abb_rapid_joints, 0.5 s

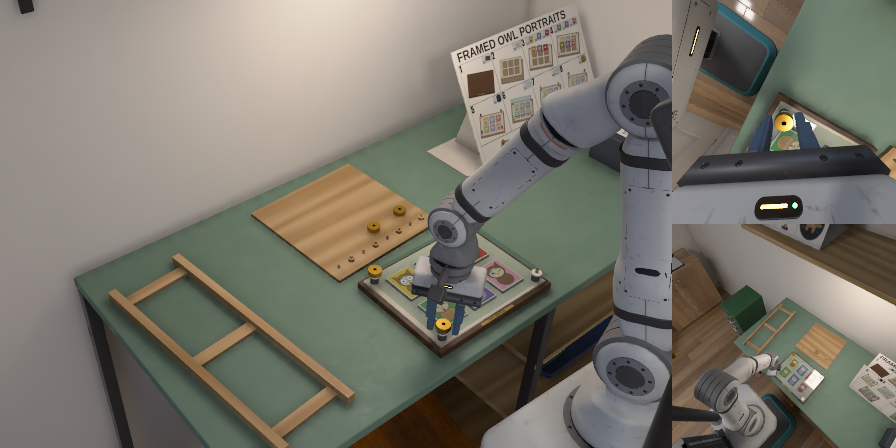R joints -20 6 142 0 32 -108, 347 105 53, 0 0 -100, 79 62 0, 31. Torso joints 508. Base. Camera -319 810 1032, 63 -46 -63, -58 -81 0
MoveAbsJ [-19.9,6.0,142.4,0.2,31.5,-108.2], vmax, fine, tool0;
g_MoveTo 31.3;
Set_torso [507.8];
Set_base [0.0,0.0,0.0];

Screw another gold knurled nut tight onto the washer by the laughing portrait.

MoveAbsJ [-19.9,6.0,142.3,0.2,31.8,-165.4], vmax, fine, tool0;
g_MoveTo 13.3;
Set_base [0.1,0.0,0.0];
